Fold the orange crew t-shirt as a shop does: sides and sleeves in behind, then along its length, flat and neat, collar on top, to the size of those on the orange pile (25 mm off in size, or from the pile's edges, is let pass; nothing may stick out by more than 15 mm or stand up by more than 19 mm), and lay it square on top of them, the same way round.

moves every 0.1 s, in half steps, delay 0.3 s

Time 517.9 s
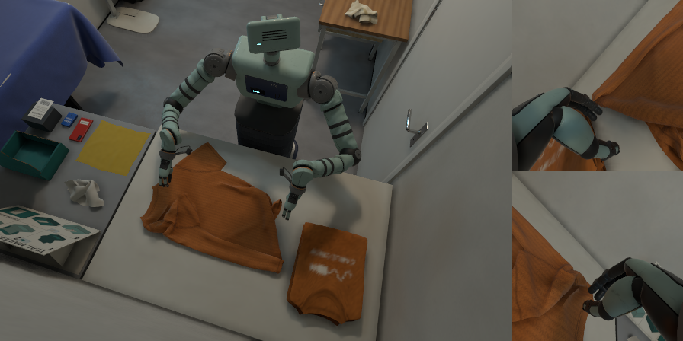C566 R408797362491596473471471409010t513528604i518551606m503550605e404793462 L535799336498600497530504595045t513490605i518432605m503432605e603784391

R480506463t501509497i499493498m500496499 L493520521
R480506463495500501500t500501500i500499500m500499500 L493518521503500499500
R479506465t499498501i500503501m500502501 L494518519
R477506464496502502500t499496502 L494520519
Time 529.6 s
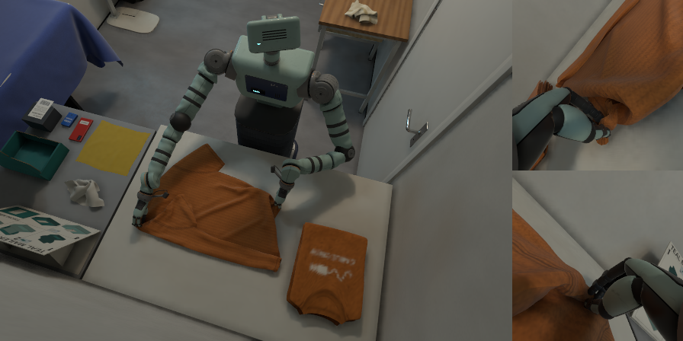C566 R375828328482589457466454418006t513531604i518549605m503549605e419779430 L528828352499600500531500595000t512467605i517454606m502459606e603799404

Rt500505498i500494498m500496498
Rt500507497i500493497m500496498
Rt500505498i500496498
R503496502m500499500
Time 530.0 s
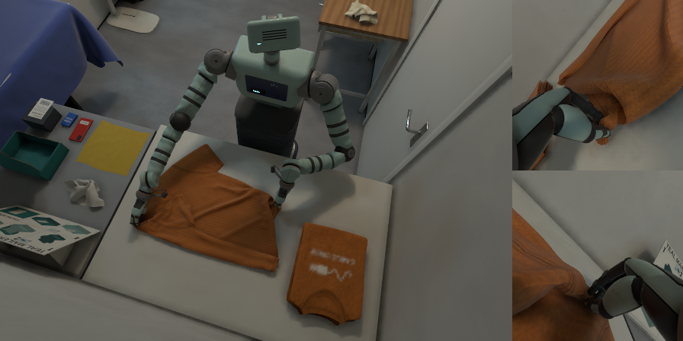C566 R373828328481588456465452420003t513532604i518548605m503548605e419779430 L528828352499600500531500595000t512467605i517454606m502459606e603799404

Rt500504499i500497499m500499500
hold
hold
Rt501501500i499498500 L505496503
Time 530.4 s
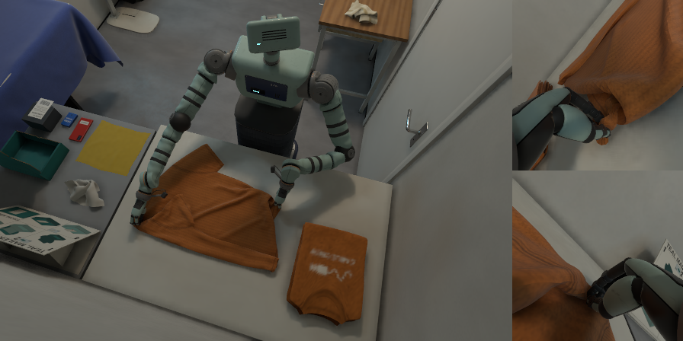C566 R373828328481588456465452419000t513536602i518544603m503545604e419779430 L528828352499600500531500595000t512467605i517454606m502459606e603799404

Rt501500500i499499500m500501500 L507488504
Rt500498501i499500500m500501501 L507484504
Rt500498501 L507480504
Rt500497501i500501500m500501501 L509478505501498498500
L509480505
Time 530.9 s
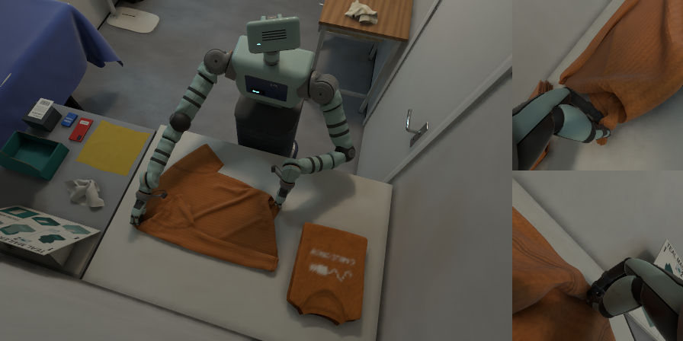C566 R373828328481588456465452419000t513536602i517544604m503544604e419779430 L529827352499600500531500595000t512467605i517454606m502459606e604799404

Rt500497501i501501501 L511488504
L515494506
Rt500497501 L518494505
L518494505
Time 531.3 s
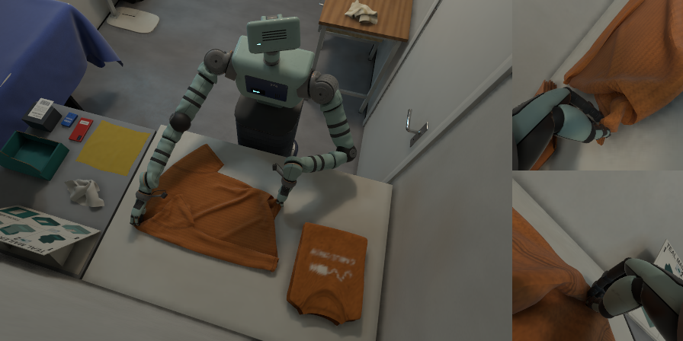C566 R373828328481588456465452420000t513534603i517545604m503546605e419779430 L531823353500600500530500595000t512467605i517454606m502459606e605798403

L518496505
L518496505
L518494505
L518494505
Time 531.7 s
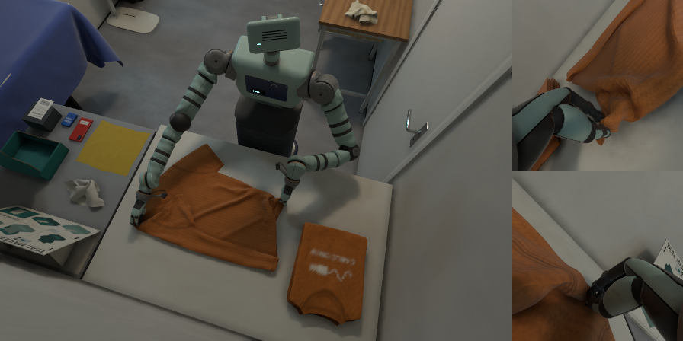C566 R373828328481588456465452419000t513534603i518546605m503546605e419779430 L534822354500600500530499595000t512467605i517454606m502459606e608797404

L518496505
L518496505
L511496504
hold
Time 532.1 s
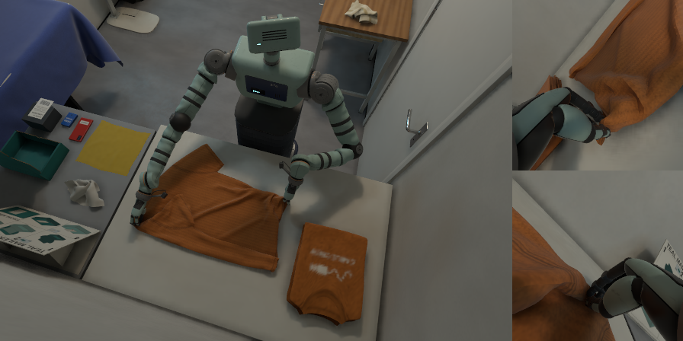C566 R373828328481588456465452419000t513534603i518546605m503546605e419779430 L538822355500600501530499595000t512467605i517454606m502459606e612796406

hold
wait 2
L505490503
L510484506498498499500
L513482505498496499500
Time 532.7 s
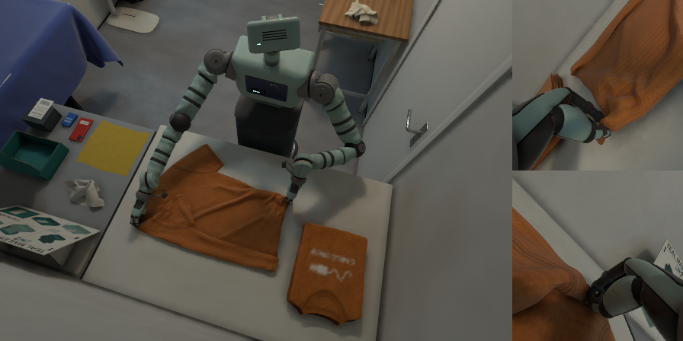C566 R373828328481588456465452419000t513534603i518546605m503546605e419779430 L540822355500600501530499595000t512467605i517454606m502459606e614795407

L513482505
L512482507500498500500
L514482508500496500500
L514482508
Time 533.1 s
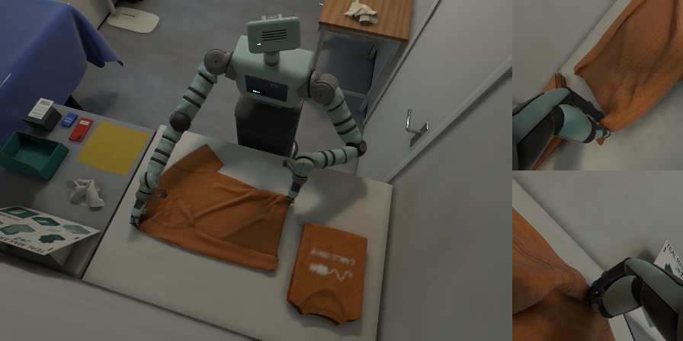C566 R373828328481588456465452419000t513534603i518546605m503546605e419779430 L542819356501600500528500596000t512467605i517454606m502459606e615794407

L513484505500498500500
L512492507500498500500
L513502510
L513508510
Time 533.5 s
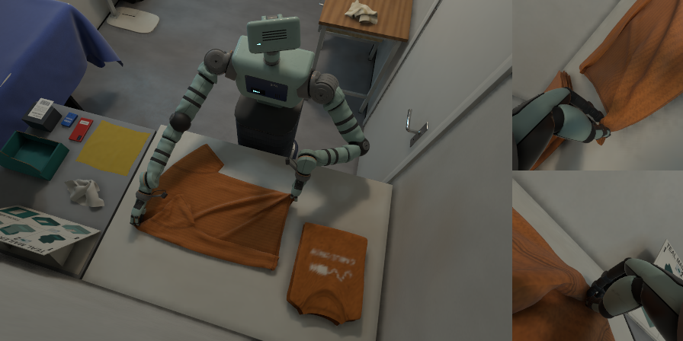C566 R373828328481588456465452419000t513534603i518546605m503546605e419779430 L545816357500600500526500596000t512467605i517454606m502459606e618792408

L513510510
L513508510
L512508507
L507502504
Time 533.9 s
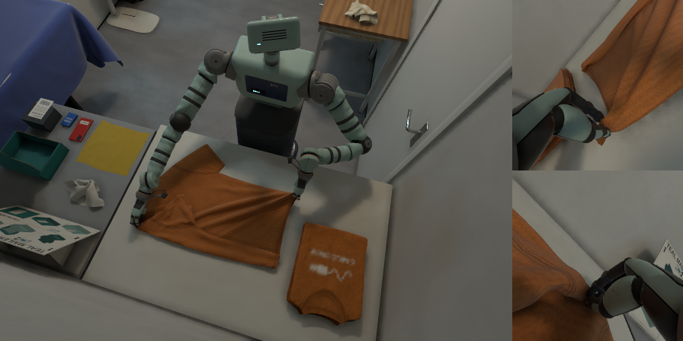C566 R373828328481588456465452419000t513534603i518546605m503546605e419779430 L548816358500600500525500597000t512466605i517454606m502459606e620791410

L502498504
hold
L501498503
hold
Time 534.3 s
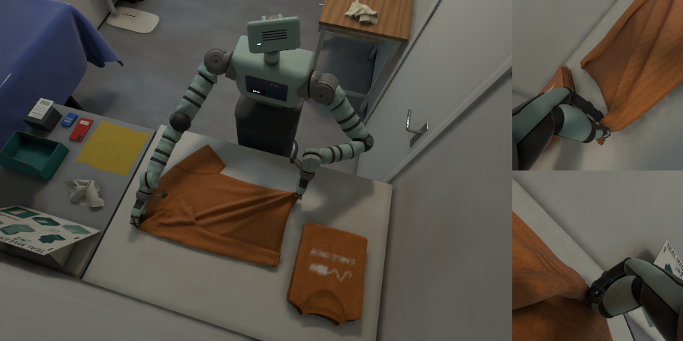C566 R373828328481588456465452419000t513533603i518546605m503546605e419779430 L550819359500600500525500597000t512466605i517454606m502459606e622791413

hold
L497504501
L494512499
L491516499
L489516498
L489516498
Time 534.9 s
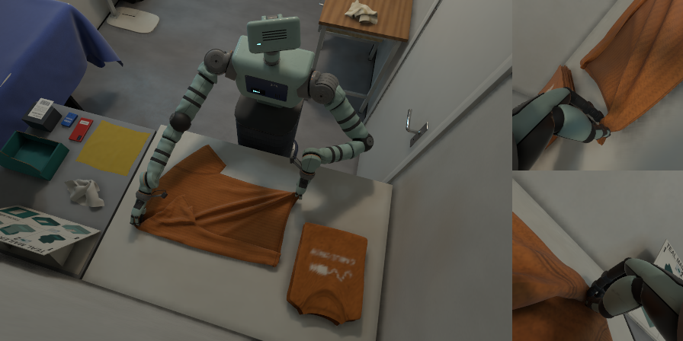C566 R373828328481588456465452419000t513533603i518546605m503546605e419779430 L550819360500600500525500597000t512466605i517454606m502459606e622792413

L491514499
hold
L499500502
hold
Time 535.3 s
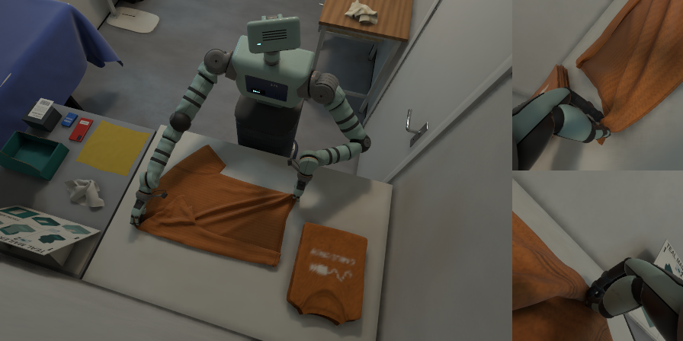C566 R373828328481588456465452419000t513533603i518546605m503546605e419779430 L548823359500600500525500597000t512466605i517454606m502459606e620794413

hold
R508474514501498498500t500497501
R510452522504498498500t500493501i500504501m500505501 Lt503481491i500511495m502504497
R506440526505500499500t500488501i500512501m500512501 Lt501502498i500495499m501490500
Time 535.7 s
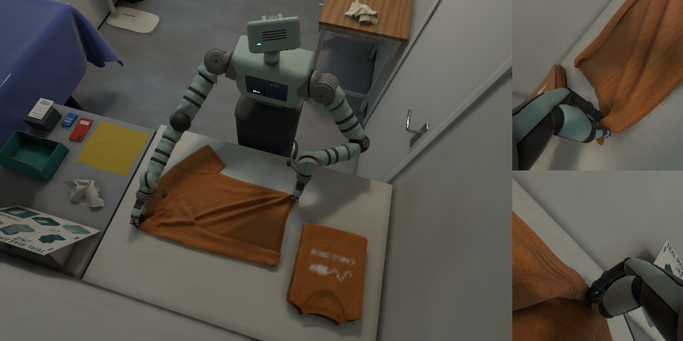C566 R373828328481588456465452419000t513533603i518546605m503546605e419779430 L547825359500600500525500597000t512466605i517454606m502459606e619795413

R509440528506500497500t500486500i500516500m500516500 Lt500516499i500484499m501482500
R516450537507500495500t500488500i500513500m500513500 Lt500519500i499482500m501479500
R520462546509498496500 Lt500518500
R521466551509496496500 Lt500508500i500494500
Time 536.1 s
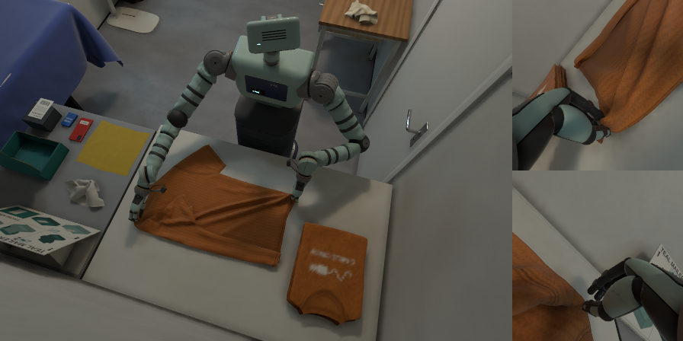C566 R374819332482590459465456418015t513525605i518552606m503553606e413785438 L547825359500600500525500597001t513467604i518452605m502454605e620795413

R521466551509496496500 Li500499500m500498500
R521466551510498494500
R521466551512498495500 L499494502
R522468550512498495500e479494529 L500476500
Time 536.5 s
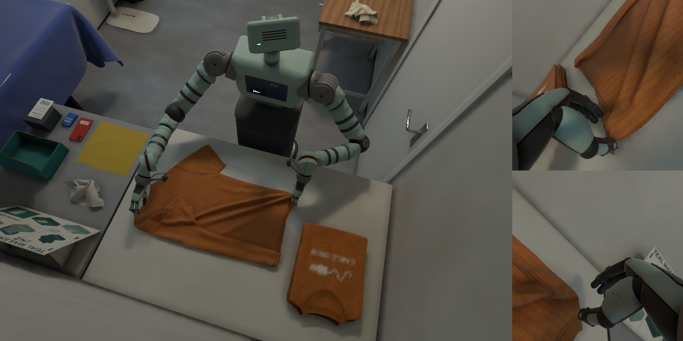C566 R378812341485592464465461415034t513516604i518562606m503563605e408789448 L547825359500600500525500597035t513485604i517436605m503437606e619795413

R520468549510498494500 L500456500499500502500
R522466550510496494500 L499448502
R521466551512496495500 L498448499
R521466551512498495500 L497458489499500502500
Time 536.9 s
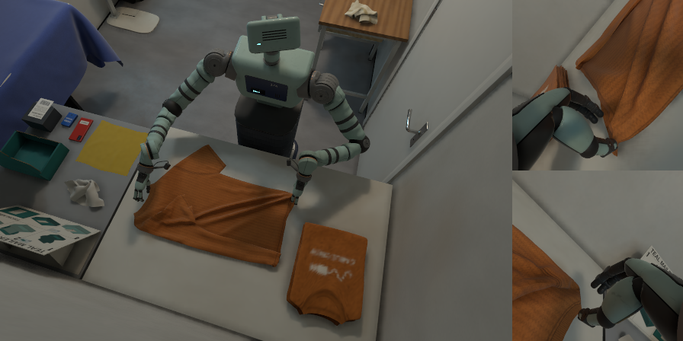C566 R384804353488595472465470412035t513515604i518563606m503563605e404790456 L547821358500600500525500597036t513485604i517437605m503437606e619794413

R522468550510498494500 L493470480496500502500
R528476551510496494500 L492474474495502501500
R534484554512496495500 L491476472493502500500
R535486555512496495500 L490474473492502502500
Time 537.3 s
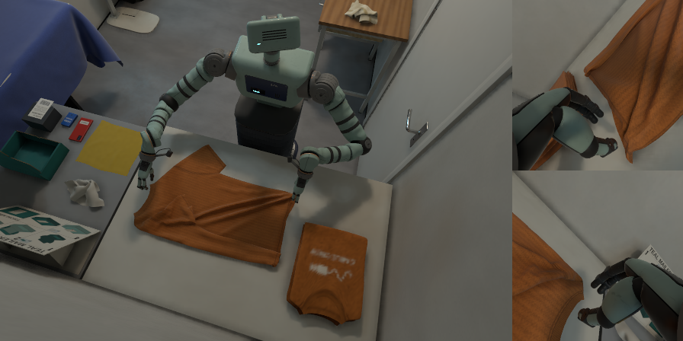C566 R388798363491597478465477409035t513515604i518563606m503563605e400789462 L547813357499600499526501597036t513485604i517437605m503437606e619790408

R537488556512496495500 L492474474494502503500
R537488556512498495500 L492474474495502501500
R536488553512498495500 L492476474493502500500
R536490553512496495500 L492476474492502502500
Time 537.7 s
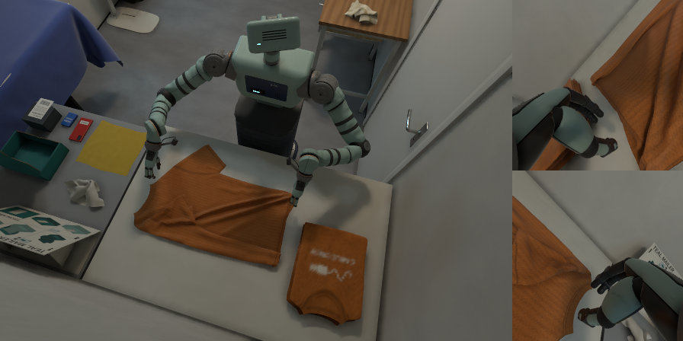C566 R395794376495599486467485407035t513515604i518563606m503563605e397787469 L544807350497600494527507596036t513485604i517437605m503437606e617789404

R535488555510496494500e488484525 L492474474492502502500
R537488556510498494500e486482524 L492474474494502503500
R535488552512498495500e486478520 L490476473494502503500
R521492533e491484511 L488482468495502501500
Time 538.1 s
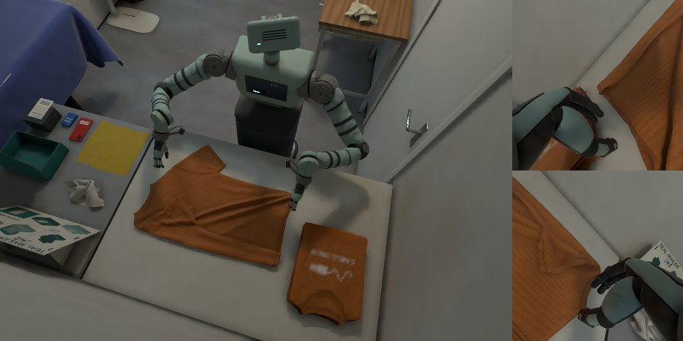C566 R404793388497600494469493405035t513515604i518563606m503563605e393784476 L542802344496599489528511595036t513485604i517437605m503437606e614787401

L485486462495500501500
L483490461493500500500
R502498501 L482488462493500500500
L484486463494500503500
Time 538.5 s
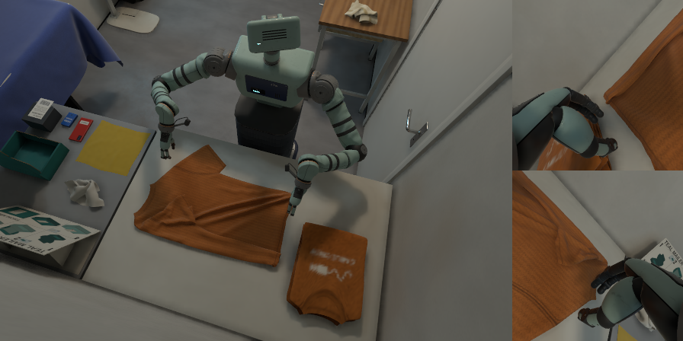C566 R409791397500600499469499405035t513515604i518563606m503563605e391780481 L539798337495599485530516594036t513485604i517437605m503437606e611786397

L485486462494500503500
L485488462495500501500
L483488461495500501500
L482488462494500503500
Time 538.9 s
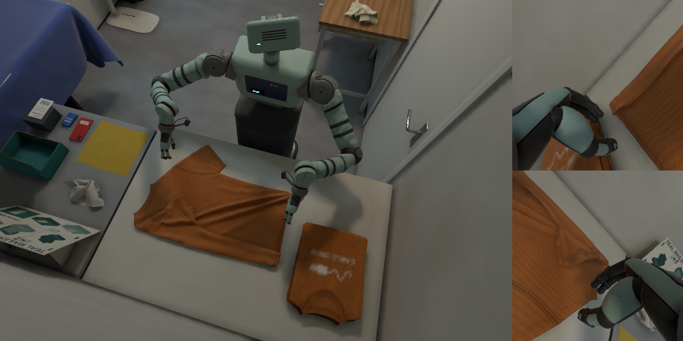C566 R409791397500600500470500405035t513515604i518563606m503563605e391780481 L535796327493598481529520594036t513485604i517437605m503437606e605785393

L485488466494500503500
L493492480
L499496495
hold
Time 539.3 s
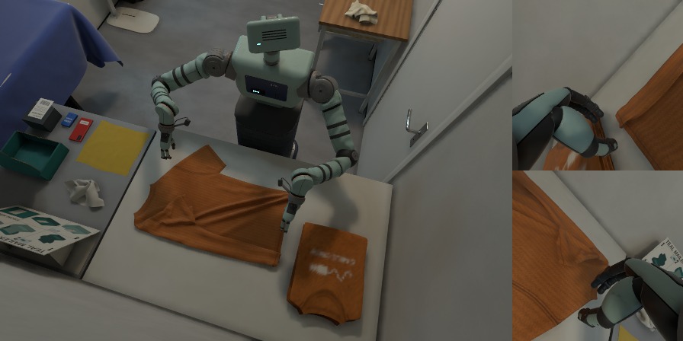C566 R409791397500600500470500405035t513515604i518563606m503563605e391780481 L531794318492597478529524593036t513485604i517437605m503437606e599784389

hold
R519510499t500504500i500495500m500497500 L498510499501500498500t500497500i500503500m500503500
R537526496t500506500i500493500m500495500 L493522496t500495500i500505500m500506500
R542530494m500495500 L491526495503500499500t500495500i500505500
R542530494t500505500m500495500 L491528495505500499500t500496500i500505500m500505500
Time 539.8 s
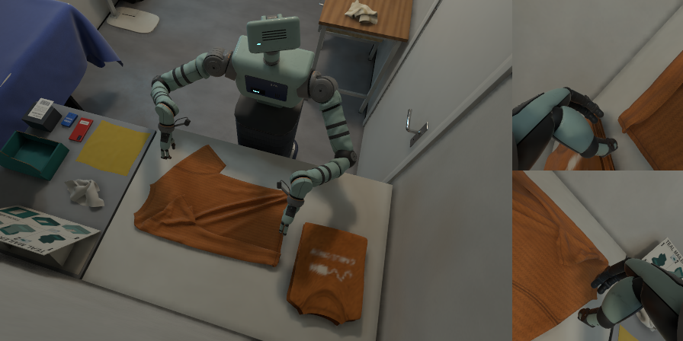C566 R409791397500600500470500405035t513515604i518563606m503563605e391780481 L530794316492597477529525592036t513485604i517437605m503437606e598783388

R544530495i499497499m500499500 L491526495t500496500i500504500
R543530497t501509498i499494498m500497499 L493526496504500498500m500502499
R543530497t500501500i500499500m500499500e523534483 L493526496t501489497i500507498m501505498
R543530497i500502500 L491526495503500499500t500499500i500501500m500501500
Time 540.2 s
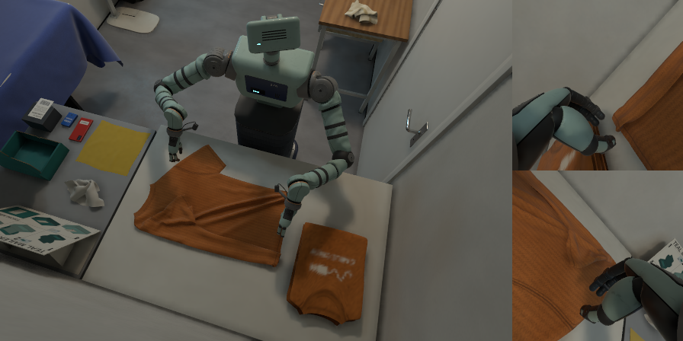C566 R418798395500600500469500405023t513521604i518556606m503558605e393784478 L528800315493598479529522593025t513480604i517442605m503442606e595785388

R541530496500498500500 L491526495504500498500i500499500
R541530496i500502500 L491526495504500498500m500498501
R541530496 L490526497504500500500
R541530496 L493526496504500500500
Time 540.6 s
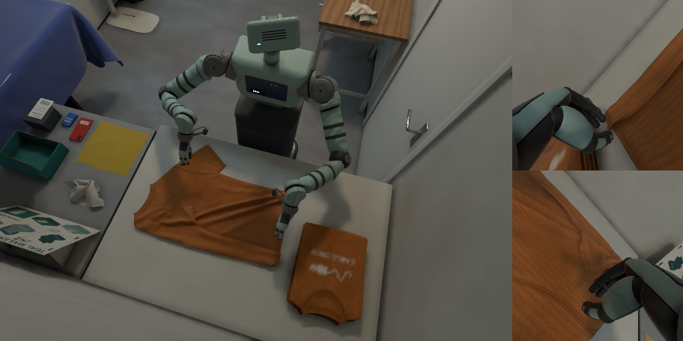C566 R426805394500600500470500405016t513526604i518553605m503556605e398791475 L527806314494598482530519594014t513474603i517447605m504446604e592787388

R539528497 L493526496504500498500
R536526498 L495526497504500498500
R533526498 L495524497505500499500
R531524499 L495524497505500499500
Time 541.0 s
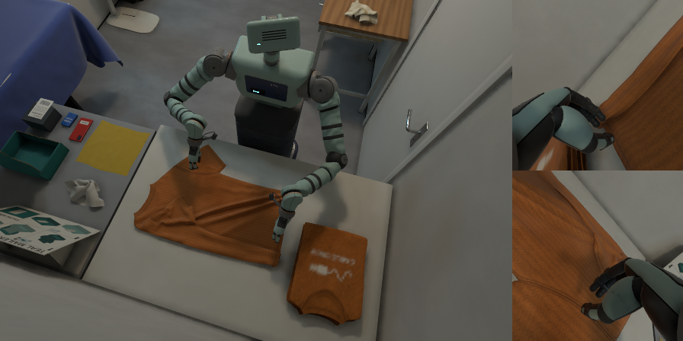C566 R436813393500600500470500405020t513523604i518556605m503556605e403796472 L524813312495599486530515594019t513477604i517445605m504445605e589788388

R531524499 L495524497505500499500
R532526497 L495524497505500499500
R532526497 L495524497506500497500
R531522499 L497524498506500497500
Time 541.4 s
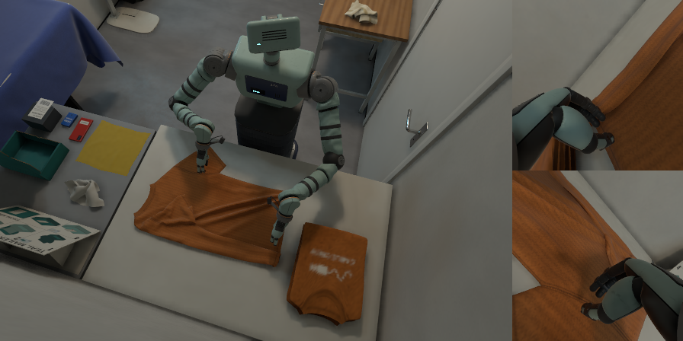C566 R443819392500600500470500405020t513523604i518556605m503556605e408801470 L523820311497599490530511595019t513477604i517445605m504445605e586788388

R518512501 L497512501
R506502501 L499500502
hold
hold
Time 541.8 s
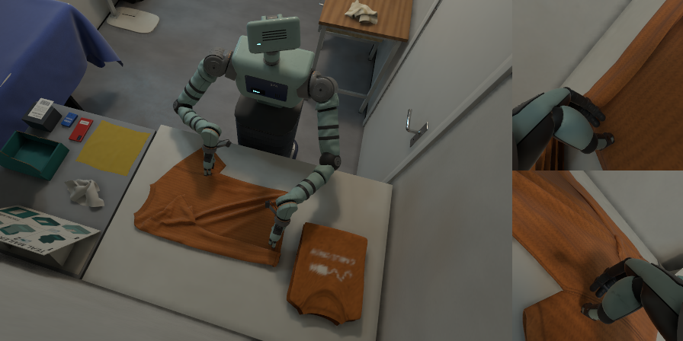C566 R450826391500600500470500405020t513523604i518556605m503556605e412805469 L522826310499600495530505595019t513477604i517445605m504445605e582789387

hold
R501498503 L501498503
L501500503
L502500501
R500498500 L502500501
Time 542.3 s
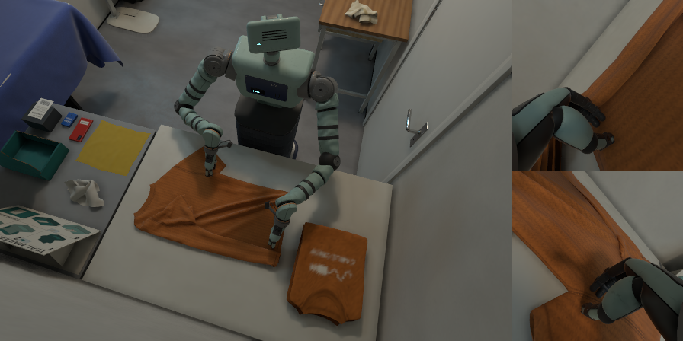C566 R451826391500600500470500405020t513523604i518556605m503556605e413805469 L522826310499600495530505595019t513477604i517445605m504445605e582789387

R500500500 L501500503
L501500503
R501498503 L499500502
R501498503
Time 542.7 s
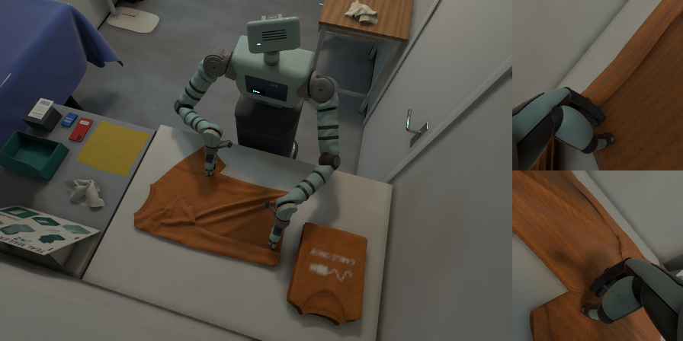C566 R451826391500600500470500405020t513523604i518556605m503556605e413805469 L522827310499600495530505595019t513477604i517445605m504445605e582789387

R501500505 L501498498
R500500507 L503498495
R500498507 L504498493
R500498507 L502498492t499500500
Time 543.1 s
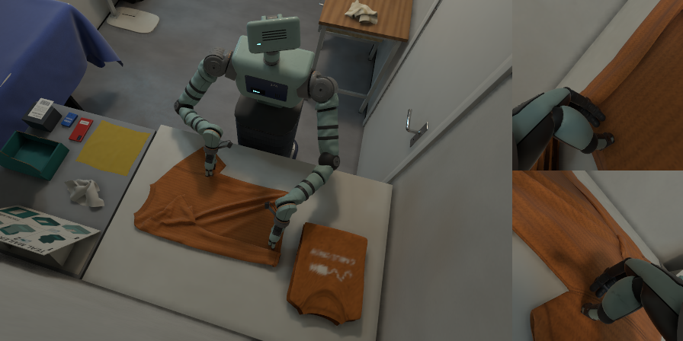C566 R451827391500600500470500405020t513523604i518556605m503556605e413805469 L522828310499600495530505595020t513477604i517445605m504445605e582789387

R500498507 L501498494
R500500507 L503500495
R499500509 L503502495
R499500509 L504502493
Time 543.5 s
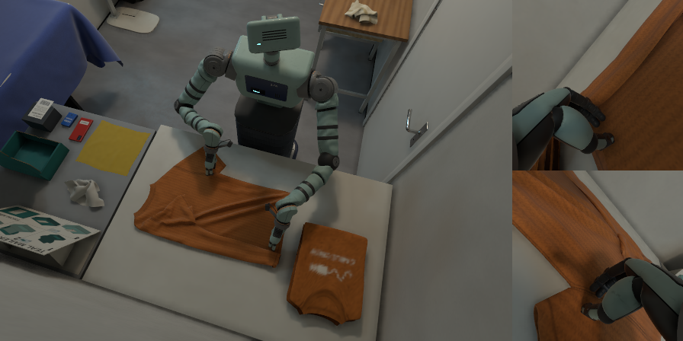C566 R451827393500600500470500405020t513523604i518556605m503556605e413806470 L522828308499600495530505595020t513477604i517445605m504445605e581788387

R500500507 L504500493
R501500505 L502500492
R501500505 L502500492
R500498507 L504500493
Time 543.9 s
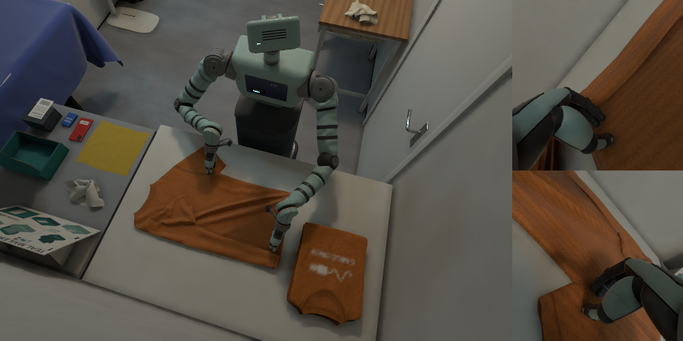C566 R450828394500600500470500405020t513523604i518556605m503556605e412806472 L522828306499600495530505595020t513477604i517445605m504445605e580787386

R500498507 L504500493
R500498507 L503500495
L504500498
L503500499t500500501
